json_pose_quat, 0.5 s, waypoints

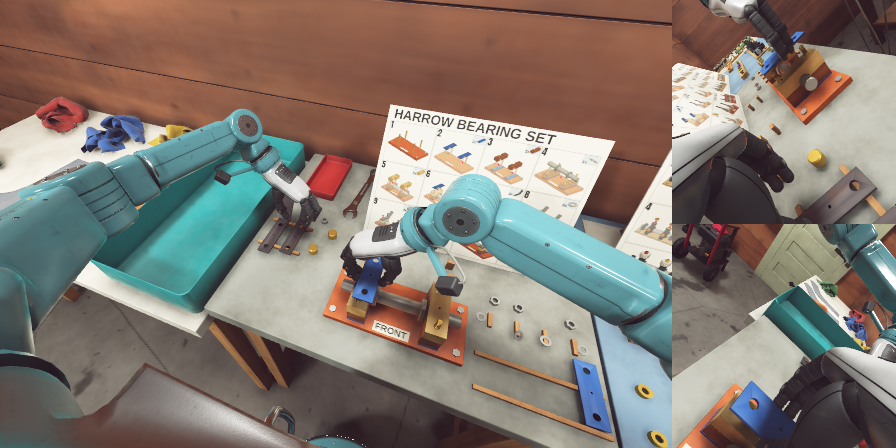R 398 70 116, -1 -1 -100, -1 100 -1, 31, tips 16 23 124, 21 69 125, 4 69 125. L 519 279 66, 1 -1 -100, -1 100 -1, 39, tips 15 -20 125, 21 -74 126, 4 -74 125. Base. Camera 126 29 565, 61 24 -75, 36 -93 0
{"right": {"position": [0.398, 0.070, 0.116], "rotation": [0.003, 0.007, -1.000, 0.005], "gripper": 0.031, "thumb": [0.016, 0.023, 0.124], "index": [0.021, 0.069, 0.125], "middle": [0.004, 0.069, 0.125]}, "left": {"position": [0.519, 0.279, 0.066], "rotation": [0.003, -0.006, 1.000, -0.003], "gripper": 0.039, "thumb": [0.015, -0.020, 0.125], "index": [0.021, -0.074, 0.126], "middle": [0.004, -0.074, 0.125]}, "base": [0.000, 0.000, 0.000]}

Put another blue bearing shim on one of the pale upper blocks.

{"right": {"position": [0.399, 0.077, 0.111], "rotation": [0.005, 0.002, -1.000, 0.002], "gripper": 0.016, "thumb": [0.016, 0.041, 0.120], "index": [0.021, 0.058, 0.122], "middle": [0.004, 0.063, 0.123]}, "left": {"rotation": [0.004, -0.006, 1.000, 0.004], "index": [0.021, -0.074, 0.125], "middle": [0.004, -0.075, 0.125]}}
